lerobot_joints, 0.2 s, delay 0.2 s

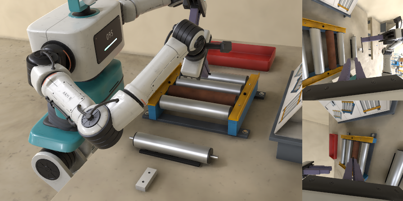R joints 79 38 -53 98 -73 83 -112, 466 -37 231, 1 69 -72, -12 -72 -69, 4. L joints 89 58 -59 112 124 -80 60, 391 104 269, 0 -70 -71, 0 -71 70, 16. Torso joints 280. Base. Camera 677 -1054 755, -31 80 -51, 95 32 -8
{"right_j1.pos": 78.7, "right_j2.pos": 37.7, "right_j3.pos": -53.1, "right_j4.pos": 98.1, "right_j5.pos": -73.1, "right_j6.pos": 82.8, "right_j7.pos": -112.4, "right_grip.pos": 3, "left_j1.pos": 88.6, "left_j2.pos": 57.6, "left_j3.pos": -59.0, "left_j4.pos": 111.6, "left_j5.pos": 124.5, "left_j6.pos": -79.6, "left_j7.pos": 60.4, "left_grip.pos": 13, "t1.pos": 280.4, "forward.pos": 0.0, "left.pos": 0.0, "turn_left.pos": 0.0}

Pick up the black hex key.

{"right_j1.pos": 76.3, "right_j2.pos": 35.4, "right_j3.pos": -53.8, "right_j4.pos": 99.9, "right_j5.pos": -75.4, "right_j6.pos": 79.4, "right_j7.pos": -117.1, "right_grip.pos": 0, "left_j1.pos": 87.8, "left_j2.pos": 48.7, "left_j3.pos": -64.4, "left_j4.pos": 114.7, "left_j5.pos": 115.8, "left_j6.pos": -70.6, "left_j7.pos": 68.0, "left_grip.pos": 13, "t1.pos": 279.9, "forward.pos": -0.1, "left.pos": 0.0, "turn_left.pos": 0.0}
